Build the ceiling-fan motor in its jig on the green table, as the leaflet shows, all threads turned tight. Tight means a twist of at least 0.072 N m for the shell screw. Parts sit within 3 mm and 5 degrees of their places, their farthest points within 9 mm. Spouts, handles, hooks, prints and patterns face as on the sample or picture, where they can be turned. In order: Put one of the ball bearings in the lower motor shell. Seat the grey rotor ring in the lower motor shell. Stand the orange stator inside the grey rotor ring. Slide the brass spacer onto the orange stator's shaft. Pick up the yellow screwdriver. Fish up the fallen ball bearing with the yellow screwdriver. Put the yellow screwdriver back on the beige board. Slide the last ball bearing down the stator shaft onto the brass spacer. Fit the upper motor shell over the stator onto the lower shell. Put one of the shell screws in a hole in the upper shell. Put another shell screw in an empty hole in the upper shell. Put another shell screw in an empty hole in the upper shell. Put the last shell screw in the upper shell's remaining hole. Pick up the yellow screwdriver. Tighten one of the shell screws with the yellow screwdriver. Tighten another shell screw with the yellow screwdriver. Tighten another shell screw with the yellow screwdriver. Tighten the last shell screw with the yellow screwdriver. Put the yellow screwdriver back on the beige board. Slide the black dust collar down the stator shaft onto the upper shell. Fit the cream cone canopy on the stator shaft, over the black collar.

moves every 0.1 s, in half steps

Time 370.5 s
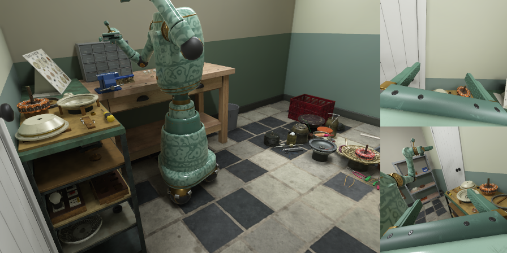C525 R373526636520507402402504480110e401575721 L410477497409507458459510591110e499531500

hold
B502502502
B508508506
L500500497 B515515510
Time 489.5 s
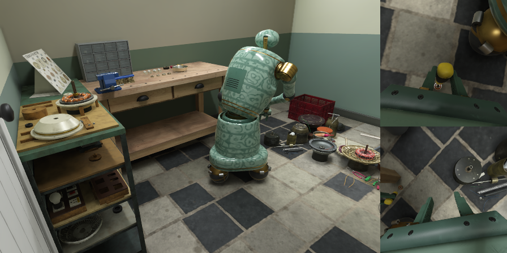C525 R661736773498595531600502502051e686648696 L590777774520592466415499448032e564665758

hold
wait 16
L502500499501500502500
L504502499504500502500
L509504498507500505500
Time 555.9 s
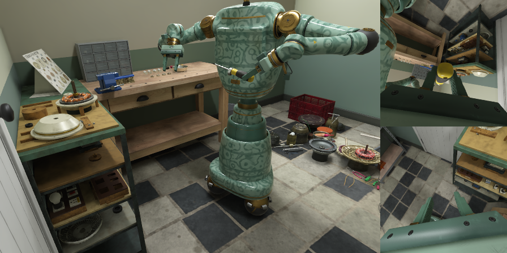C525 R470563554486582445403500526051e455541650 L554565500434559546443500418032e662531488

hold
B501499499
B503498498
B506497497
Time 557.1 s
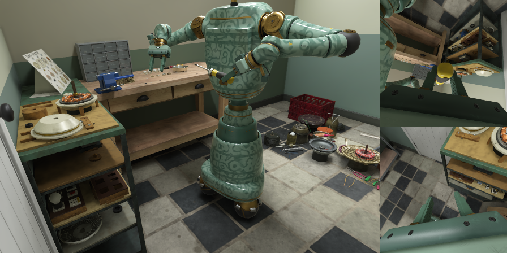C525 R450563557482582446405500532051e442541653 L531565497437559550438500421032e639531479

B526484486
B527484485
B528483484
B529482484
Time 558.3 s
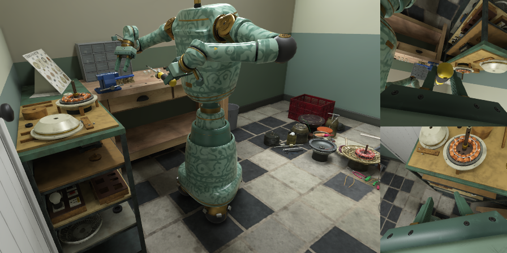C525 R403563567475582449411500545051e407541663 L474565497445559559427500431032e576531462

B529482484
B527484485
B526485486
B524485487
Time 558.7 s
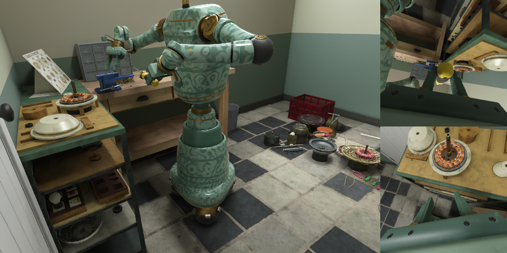C525 R386563572472582450413500550051e397541668 L453565498448559561424500435032e556531459

B523486487
B521487488
B519489490
B517490491
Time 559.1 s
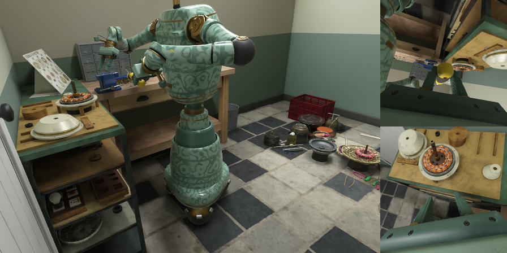C525 R375563576470582451415501553051e389541672 L440565500450559563422501438032e541531457

B514491492
B512493493
B509495495
B507496496
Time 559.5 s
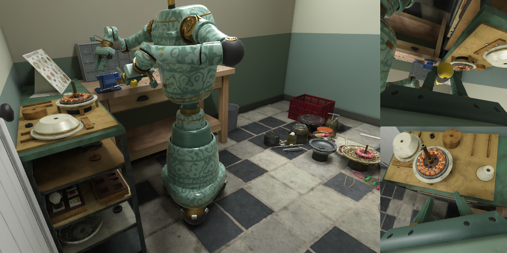C525 R369563579469582452416501554051e384541674 L432565501451559564421501439032e531531457

B504497498
hold
hold
hold
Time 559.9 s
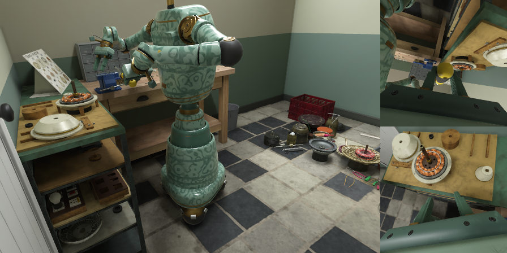C525 R368563579469582452416500554051e383541674 L431565501451559564421500439032e530531457

hold
hold
hold
hold
hold
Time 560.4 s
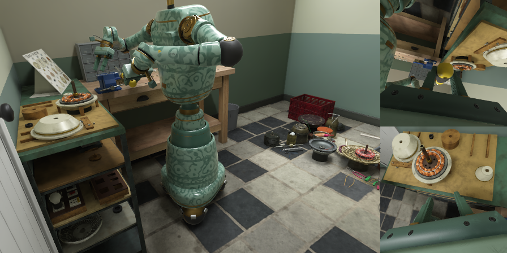C525 R368563579469582452416500554051e383541674 L431565501451559564421500439032e530531457

B502500500
B507499500
B511498500
B515497500
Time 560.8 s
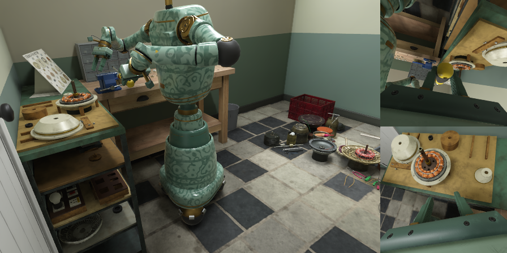C525 R365563578469582452416500554051e381541674 L428565500451559564421500439032e527531456

B519496500
B523496500
B526496499
B527495499
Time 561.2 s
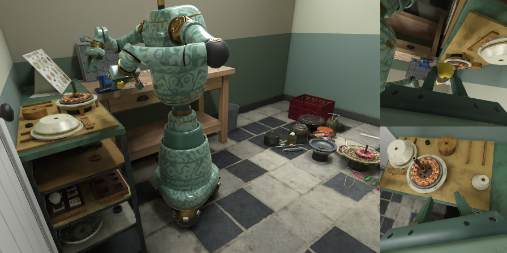C525 R357563575469582452416500555051e372541670 L420565497451559564420500439032e518531452

B528494500
B528495500
B528495499
B527495499
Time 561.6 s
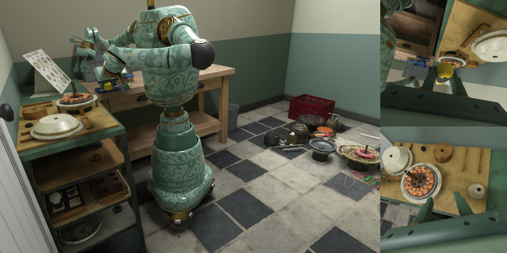C525 R345563571469582452416500555051e360541667 L408565493452559564420500440032e506531448

B525495500
L501498502 B521496500
B518497500
B515498500
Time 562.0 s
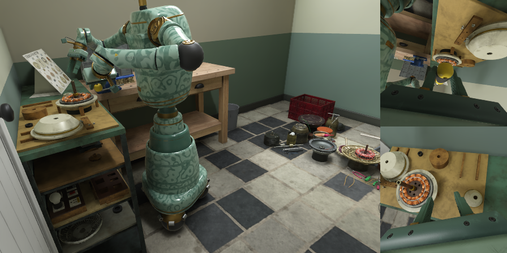C525 R335563568469582452416500555051e351541664 L398565490452559564420500440032e497531445

B510498500
B505499500
hold
hold
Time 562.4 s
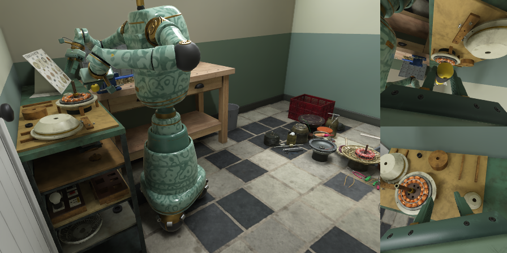C525 R333563567469582452416500555051e348541663 L396565489452559564420500440032e494531444

hold
hold
L495498504503500503500
L489496509508498506500
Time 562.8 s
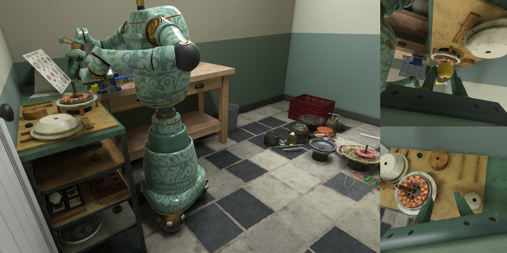C525 R333563567469582452416500555051e348541663 L395565490451558565420500439032e494531444

R503496497 L479494516515496511500
R505494493499498498500 L469492522520494517500
R511484479495494497500 L461490526524492521500
R522472465490488495500 L457490527528492523500
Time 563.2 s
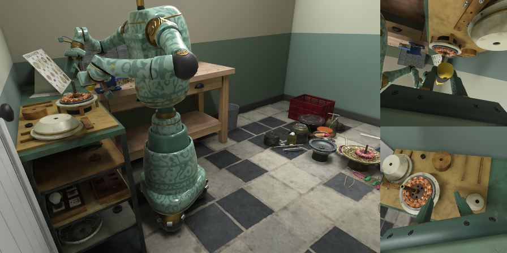C525 R334561564472581449415503552051e347541661 L388563495441540570423500436032e492538445

R532458448488484492500 L456490528528494523500
R537450436485480489500 L457490530527492524500
R540446433482478489500 L458490528527492524500
R543446433482478489500 L458490528528492526500
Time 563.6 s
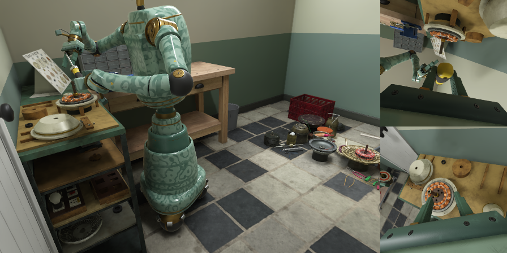C525 R341552552485577439409513540051e342541651 L379562500434517573426500432032e487554451

R543444431482478489500 L458490528528492526500
R541444432482478489500 L459490526525492526500
R541444432482478489500 L463490524523494523500
R541446435482480489500e490508431 L470492521520494520500
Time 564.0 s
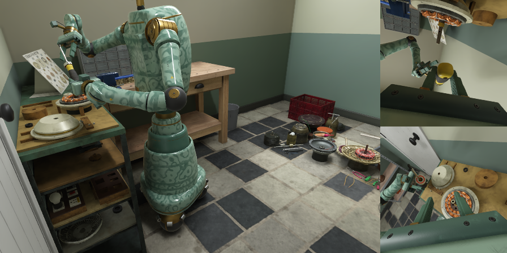C525 R351540538502570428406525522051e338541637 L370560506429490570430500429032e481572463

R539448439482480489500 L479494516515494514500
R538452446484482490500 L487496509508496509500
R528464459489486494500 L494496505504500505500
R516478476493492495500
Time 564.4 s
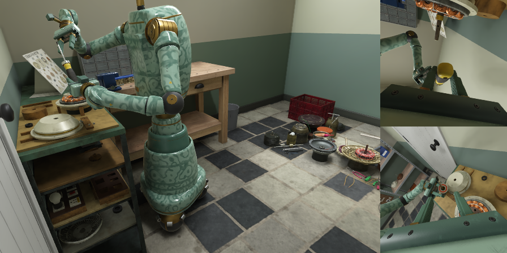C525 R358530526516561423406533506051e337541624 L366559509428480567432500427032e477578471

R508490491496496498500
R503496497
hold
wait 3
R500500503
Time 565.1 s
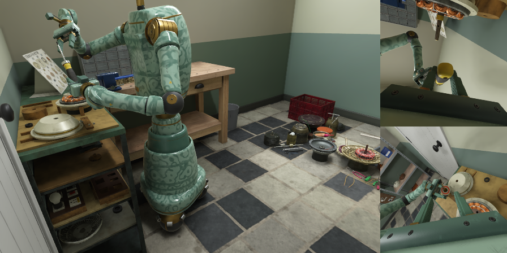C525 R359529524518560422406534504051e337541622 L366559509429480567431501427032e477578470

hold
hold
hold
R502506499496500498500
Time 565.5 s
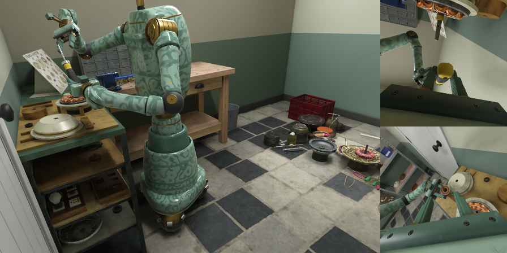C525 R359529524518560422406534504051e337541623 L366559509429480567431501427032e477578470

R502512493492500497500
R502520487486498496500
R503528479483498496500
R505532475483498496500
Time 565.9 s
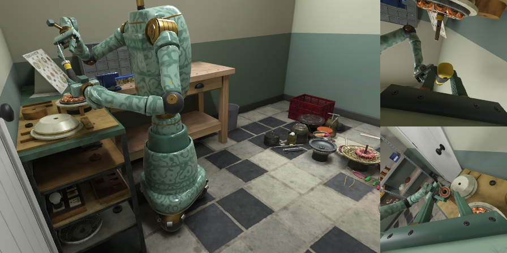C525 R359534521521550416407538499051e341551623 L366559509429480567431501427032e477578470

R506528471487498498500
R509524468493498498500
R509520468497500500500
R506514473e512518474
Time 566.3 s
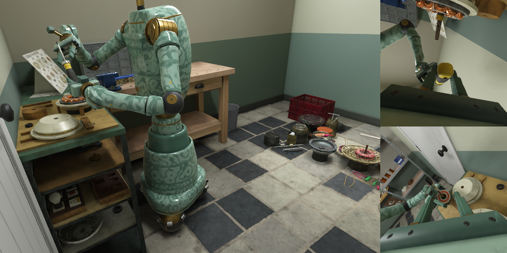C525 R360539515523546414408539497051e345558619 L366559509429480567431501427032e477578470

R507510481
R504506489
R502502493
hold
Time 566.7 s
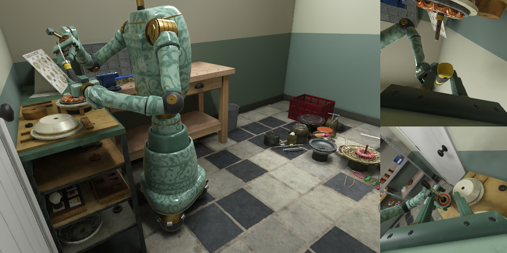C525 R361540511522546414408539497051e346560615 L366559509429480567431500427032e477578470

hold
R501500502
hold
R501500502500500500460
R501500502500500500460
R502500499500500500461
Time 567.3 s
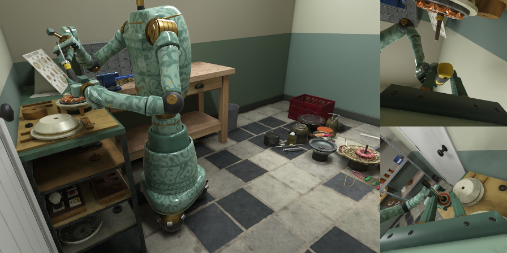C525 R361540511522546414408538497033e346560616 L366559509429480567431501427032e477578470

hold
hold
L501498502
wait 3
R501498502 L498502501
R500494503 L500508500
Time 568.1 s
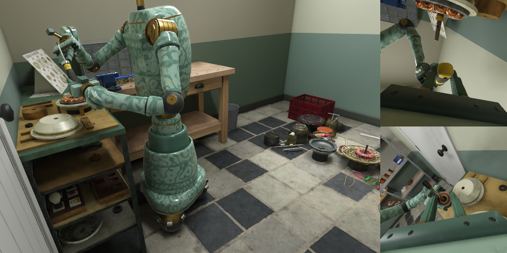C525 R361541511522546414408539497033e346560615 L366559508429480567431501427032e477578471

R498490504 L502512499
R495482507 L505514496e505500503
R491472508 L506516495
R488466511 L506520495
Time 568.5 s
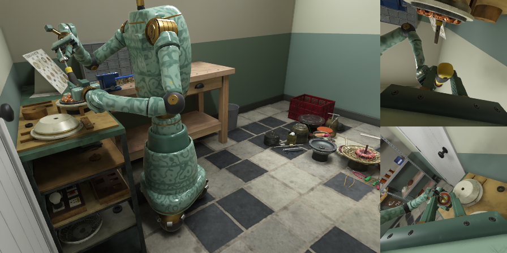C525 R360537512522546414408538497033e345557616 L367563508429480567431501427032e478579472

R488462513 L507520496e507512517
R489462512 L507518496e507514520
R489462512 L508518493e506512519
R488464511 L506514495
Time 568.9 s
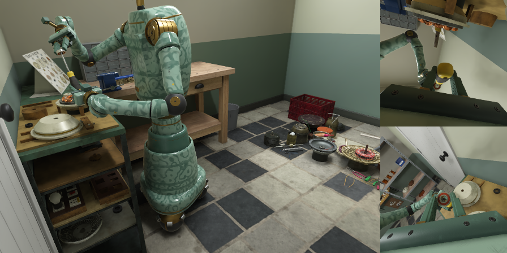C525 R357529515522546414408538497033e341551616 L369567506429480567431500427032e479581475

R489468509 L504508499
R494476508
R497484505
R497492503 L500498500
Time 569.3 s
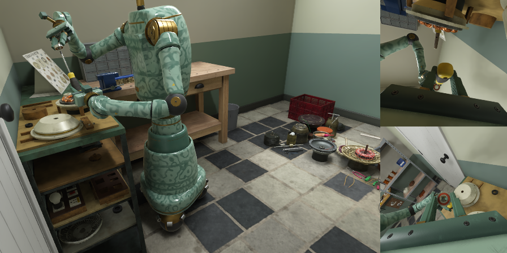C525 R355524517522546414408538497033e339547617 L369568506429480567431501427032e480582476

hold
R501498502
hold
hold
hold
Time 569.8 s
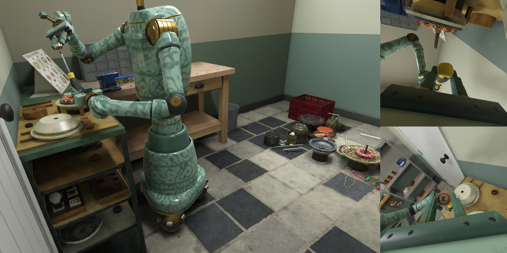C525 R355524517522546414408538497033e339547617 L369568506429480567431501427032e480582476

L507500496496500498500
L515500490492502494500
L527502482487506485500
L536504474480508480500
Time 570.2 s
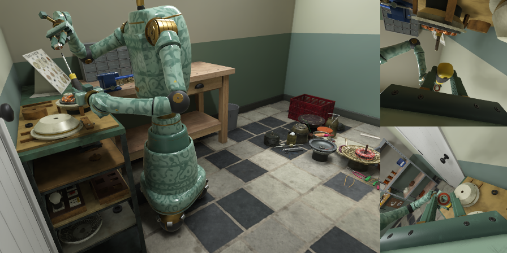C525 R355524517522546414408538497033e339547617 L372569504429488569430500428032e483577471

L543504467476510479500
R500502503501502502500 L549504465475510477500
R498508510507508505500 L551506464472510474500
R498516515514514507500 L552508462470512475500
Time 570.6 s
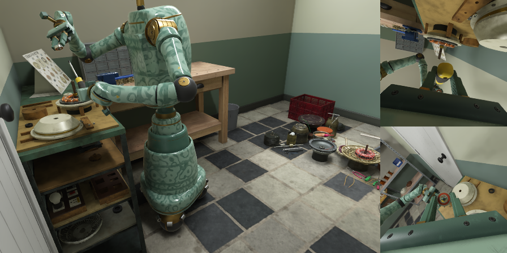C525 R355525518518550415407536502033e339546618 L384571495436519574425500434032e490561457

R496524522521520511500 L551508464470512475500
R491530529526524514500 L547510469470510475500
R491534535530528516500 L545518482469510477500
R491534535530528516500 L540524497469510477500
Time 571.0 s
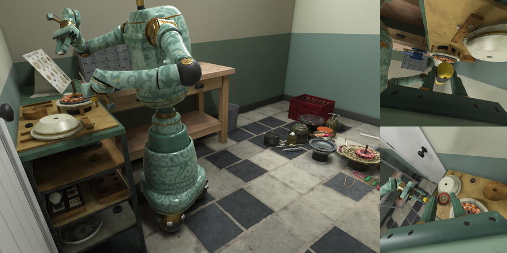C525 R353532524496566425406523526033e336538621 L394574489448547571420500441032e495545449

R492532533530528516500 L535532509469508477500
R492534533529528515500 L531538518469508477500
R494538532525524513500 L528540520467508478500
R495544528519518510500e497490497 L526540520469508479500
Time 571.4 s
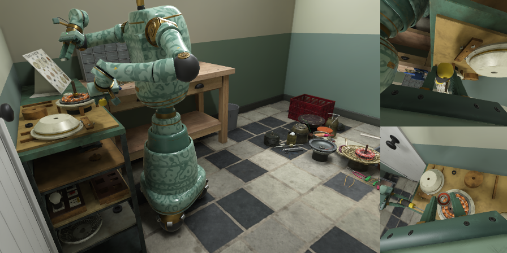C525 R351541531476578442411506546033e333528621 L401583492462572558416500445032e493540446

R497552521512510505500 L519542518474506483500
R499558514 L509544513481504487500
R501560513 L501548510488502492500
R502558511 L495548510492502497500
